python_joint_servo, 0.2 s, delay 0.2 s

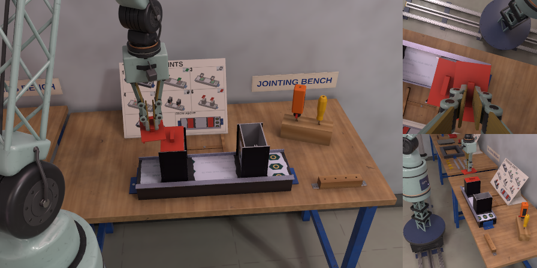R joints -17 25 135 4 20 -36, 518 161 282, -2 2 -100, -77 64 2, 12. Torso joints 229. Base. Camera -130 -600 993, 60 52 -61, 64 -77 -3
arm.servo_j([-0.304, 0.435, 2.360, 0.064, 0.357, -0.636])
arm.gripper.move(0.012)
torso.move(0.229)
base.move(0.000, 0.000, 0.000)

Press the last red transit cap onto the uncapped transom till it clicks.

arm.servo_j([-0.154, 0.470, 2.251, -0.006, 0.422, -0.679])
arm.gripper.move(0.000)
